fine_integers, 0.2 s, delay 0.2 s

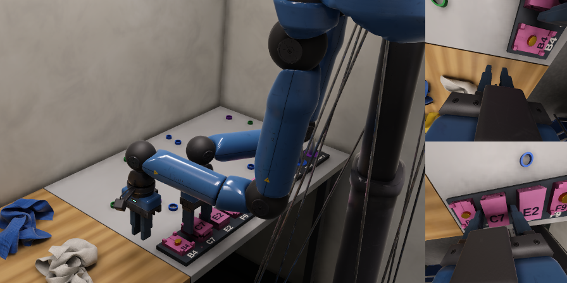R 315 77 49, 0 0 -100, -34 -94 0, 62. L 425 194 67, 0 0 -100, -94 34 0, 22. Base. Camera -97 1286 966, 27 -85 -46, -94 -33 5
31456,7686,4882,-30917,5477,-34,6206,42520,19361,6670,-18066,25658,-14,2203,0,0,0

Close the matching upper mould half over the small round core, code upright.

31481,7697,4269,-30909,5478,-39,4106,42536,19360,6637,-18065,25660,-8,2203,-6,-4,0
